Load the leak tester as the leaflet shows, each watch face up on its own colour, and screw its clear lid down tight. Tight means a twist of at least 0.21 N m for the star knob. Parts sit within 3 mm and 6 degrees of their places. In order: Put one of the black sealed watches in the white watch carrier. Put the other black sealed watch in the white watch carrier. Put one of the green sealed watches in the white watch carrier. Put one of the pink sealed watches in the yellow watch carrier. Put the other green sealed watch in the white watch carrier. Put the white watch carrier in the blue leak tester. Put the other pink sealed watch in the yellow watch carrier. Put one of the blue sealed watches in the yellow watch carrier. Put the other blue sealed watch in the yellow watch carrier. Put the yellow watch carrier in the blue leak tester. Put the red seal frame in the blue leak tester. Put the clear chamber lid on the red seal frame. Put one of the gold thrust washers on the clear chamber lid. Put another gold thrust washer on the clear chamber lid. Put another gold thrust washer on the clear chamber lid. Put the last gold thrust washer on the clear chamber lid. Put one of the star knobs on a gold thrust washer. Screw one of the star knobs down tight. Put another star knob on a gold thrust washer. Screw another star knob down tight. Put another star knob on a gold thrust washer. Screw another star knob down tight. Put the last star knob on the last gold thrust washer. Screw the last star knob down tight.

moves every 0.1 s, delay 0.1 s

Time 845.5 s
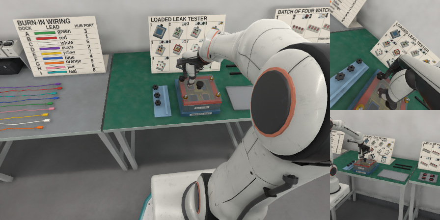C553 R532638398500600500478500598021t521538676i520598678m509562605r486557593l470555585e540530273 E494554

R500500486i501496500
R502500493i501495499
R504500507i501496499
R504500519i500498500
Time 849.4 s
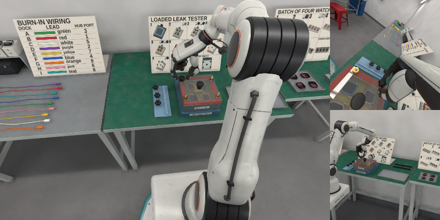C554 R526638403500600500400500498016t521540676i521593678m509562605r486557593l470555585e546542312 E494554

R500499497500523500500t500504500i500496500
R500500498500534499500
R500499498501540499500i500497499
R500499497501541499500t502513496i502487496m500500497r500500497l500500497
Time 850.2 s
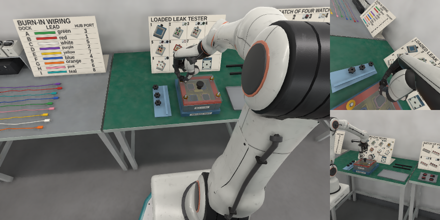C553 R526638402499600499441501580008t521546675i523590677m509561601r486557589l470556580e542532287 E494554

R500499498501524499500m500500496r500501496
R500500498501522498500m500500496r500501496l500501497
R500500497500519498500m500500496r499501496l500501497
R500500497500518499500m500500496r499501496l500501497
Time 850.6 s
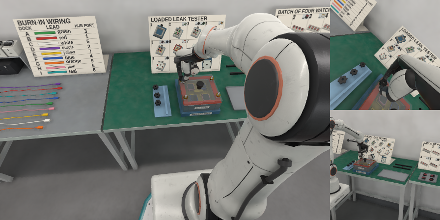C553 R526638402499600499472500596007t522547675i522590677m510561595r486558584l470557576e540530279 E494554

R500500498500518499500m500501496l500501497
R500500498500517499500
R500500498500517499500m500502498r500502499l500501499
R501500498500518499500
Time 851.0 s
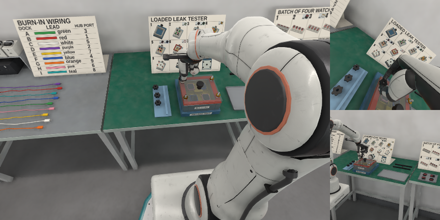C553 R525638402499600500497500600007t522547675i522590677m510562590r486558580l469559573e539530276 E494554

R501500498500518498500
R501500498499519498500r499502499
R501500498499523499500
R501499498500526499500
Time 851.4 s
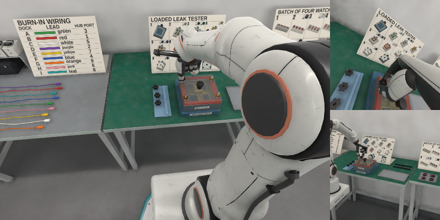C554 R525638402499600500526500597008t523547675i522590677m510563589r486561580l469559572e538530276 E494554

R501499498500527498500
R501499499500528498500t501522493
R501499499499528499500
R501499499499528499500
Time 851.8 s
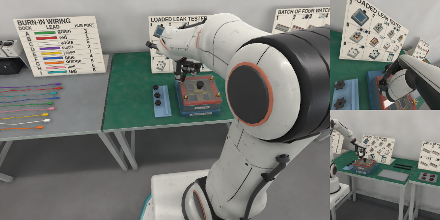C554 R525638402499600501562500578008t522547675i522589677m510563589r485561580l469559572e536531281 E494554

R501499499499528499500
R500499498499528499500t501521493i503477492m499501499
R500499498499528499500t502521493
R501499498499527499500t503524492i504475491
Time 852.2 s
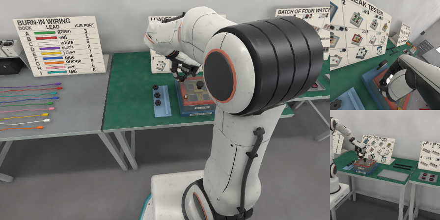C554 R525638403499600501589500546009t520546676i522589677m509564589r485561580l469559572e531533291 E494554

R501499498499527499500t504524492
R500498498499527500500
R500498498499521500500t506524492
R501499498499514500500
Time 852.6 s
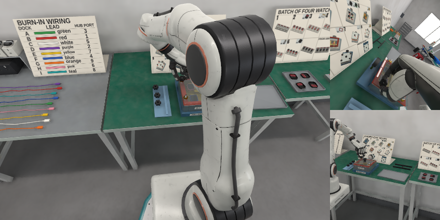C554 R525638403500600501600500509009t517547675i523589677m509564588r485561580l469559572e526538302 E494554

R501499499500500500500
Rt510524492
hold
hold
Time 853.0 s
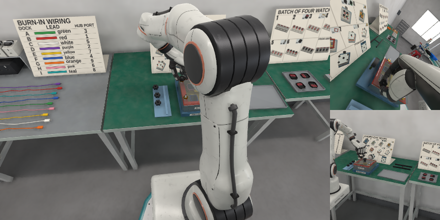C554 R525638403500600501600500506009t518546675i523589677m509564588r485561580l469559572e526539304 E494554

hold
R500499498500501500500
R500499498500506500500
R500499499500510500500t511525492
R500499499500512500500
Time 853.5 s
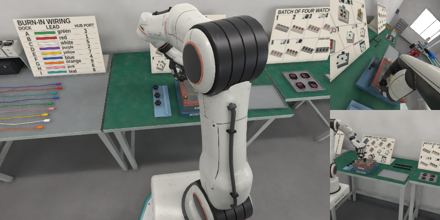C554 R525638403500600501600500502009t517546675i523589677m509564588r485561580l469559572e525539304 E494554

R500498499500512501500
R500499499500513501500
R500499499500512500500
R500499499499509500500t513525491
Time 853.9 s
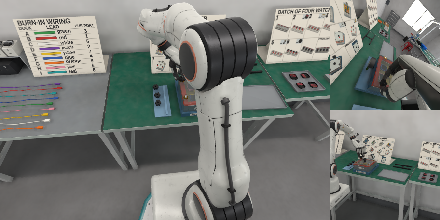C554 R525638403500600501599500485010t517546676i523589677m509564588r485561580l469559572e524541309 E494554

R501499499500500500500
hold
hold
Rt514526492i502476492
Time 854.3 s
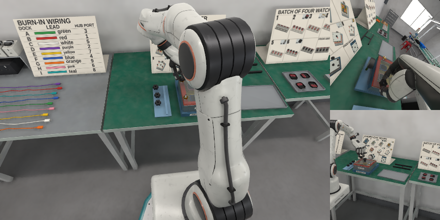C554 R525638403500600502599500484010t518546675i523589677m509564588r485561580l469559572e524542310 E494554

R500499499
Rt513524493i502478493
Rt506511497i501490497
Rt500500499i501500500
Rt500499500i500501500
Rt501498500i500501500
Rt501498500i500501499
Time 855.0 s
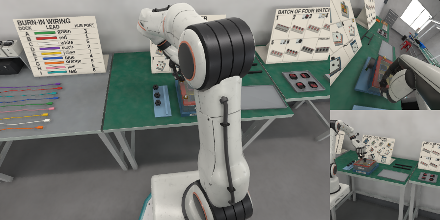C554 R525638403500600502599500484013t517544676i523591678m509564588r485561579l469559572e524542310 E494554

Rt501498500i500501500
Ri500501500
Ri500501500
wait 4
Ri500499500
hold
hold
R501491499t504498501i498503500m500498517r501496514l501496512
R501482499500499500500t504497501i498502501m500498513r501497510l501497509
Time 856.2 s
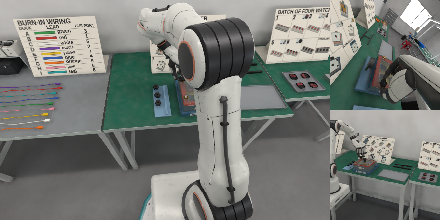C554 R525638403500600501599500483016t518542676i523593678m509564588r485561580l469559572e524542310 E494554

R499477498500495500500r500498507
R497478497500491500500i499499500m500500503r500500503l500500503
R496483496500485500500t500499500m500500503
R495488495500479500500m500500503r500500503
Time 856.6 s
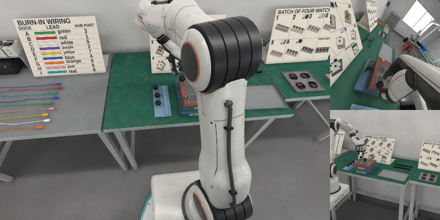C554 R524630403500600501599500490019t522539676i522596678m509562602r486558591l469556582e525540306 E494554

R494492494500476500500i500499500m500500502l501500501
R493493494500475500500m500500502
R492494493500474501500
R492495493501474501500
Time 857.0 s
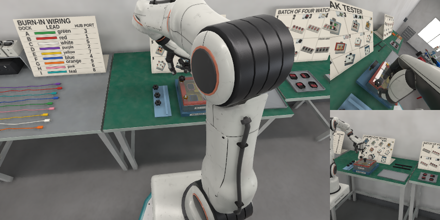C553 R521626401500600501597500525019t521539676i522595678m509561605r486558593l470556585e528535295 E494554

R492496493501474501500
R492497493500474500500
R491498492500474500500
R491499492501474501500
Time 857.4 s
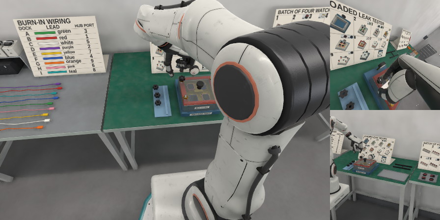C553 R517625398500600500579500561018t521539676i522595678m509561605r486558593l470556585e533531283 E494554

R491499493501474501500
R491500493500474501500
R490501493500474501500
R490502492500474502500
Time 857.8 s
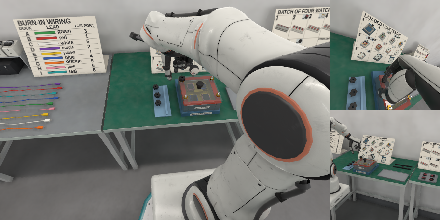C553 R512625395500600500549500587019t521539676i522595678m509561605r486558593l470556585e537530273 E494554

R490503492500474502500
R491504493500474502500
R491505493500475502500
R491505493500476501500
